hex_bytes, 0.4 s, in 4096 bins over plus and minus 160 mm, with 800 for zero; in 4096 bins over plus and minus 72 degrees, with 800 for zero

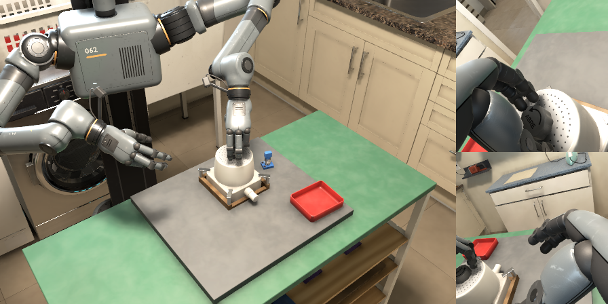R -183 721 891, 70 57 43, 53 -1 -85, 88, tips 17 -5 124, 28 99 125, 6 99 125, -13 40 67. L 17 784 980, 0 100 -1, -4 1 100, 53, tips 17 -12 123, 27 -81 125, 6 -81 125, -13 -41 66. Camera 945, 0 63 77, 100 0 0

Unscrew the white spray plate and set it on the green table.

8018008018008008001608008008008008008008008008008008008007DC80E80B7EF7FCB82749800800800800800800800800800800800800
